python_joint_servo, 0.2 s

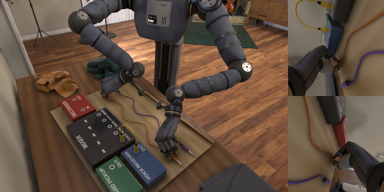R joints 85 7 -127 102 -116 108 -63, 419 -155 28, -26 -59 -77, 89 -46 6, 0, tips 13 37 125, 15 59 126, 6 44 65, -10 41 57, -21 41 52. L joints 41 39 -61 94 2 -62 21, 631 257 27, 33 55 -77, -89 46 -5, 1, tips 14 -35 124, 16 -58 126, 6 -44 65, -10 -41 57, -22 -41 52. Torso joints 687. Base. Camera 1065 330 639, -72 -31 -62, -40 92 0
right.servo_j([1.484, 0.126, -2.222, 1.772, -2.024, 1.885, -1.098])
right.gripper.move(0.000)
right.move_thumb(0.013, 0.037, 0.125)
right.move_index(0.015, 0.059, 0.126)
right.move_middle(0.006, 0.044, 0.065)
right.move_ring(-0.010, 0.041, 0.057)
right.move_little(-0.021, 0.041, 0.052)
left.servo_j([0.711, 0.682, -1.060, 1.638, 0.041, -1.079, 0.363])
left.gripper.move(0.001)
left.move_thumb(0.014, -0.035, 0.124)
left.move_index(0.016, -0.058, 0.126)
left.move_middle(0.006, -0.044, 0.065)
left.move_ring(-0.010, -0.041, 0.057)
left.move_little(-0.022, -0.041, 0.052)
torso.move(0.687)
base.move(0.000, 0.000, 0.000)

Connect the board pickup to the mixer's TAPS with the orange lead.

right.servo_j([1.521, 0.148, -2.187, 1.804, -2.013, 1.890, -1.070])
right.move_thumb(0.015, 0.048, 0.121)
right.move_index(0.018, 0.045, 0.122)
right.move_middle(0.006, 0.044, 0.063)
right.move_ring(-0.010, 0.042, 0.057)
left.servo_j([0.730, 0.688, -1.026, 1.660, 0.100, -1.099, 0.364])
left.gripper.move(0.000)
left.move_thumb(0.016, -0.043, 0.121)
left.move_index(0.018, -0.047, 0.122)
left.move_middle(0.006, -0.045, 0.063)
left.move_ring(-0.010, -0.042, 0.056)
left.move_little(-0.021, -0.041, 0.051)
base.move(0.000, 0.000, -0.001)
